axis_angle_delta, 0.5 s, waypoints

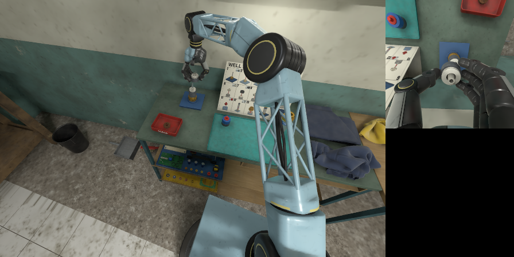R 754 516 217, -1 0 -100, -14 99 0, 45, tips 0 -32 175, 30 27 177, 0 36 178, -30 26 177. Camera 8 232 792, 55 22 -81, 37 -93 0

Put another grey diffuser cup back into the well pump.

position: 1.4 2.1 -3.6; rotation: 0.30 -0.95 0.11 0.5; gripper: 3.0; thumb: 0.0 0.7 -0.2; index: 0.0 0.0 0.0; middle: 0.0 -1.1 -0.2; ring: 0.0 0.0 0.0
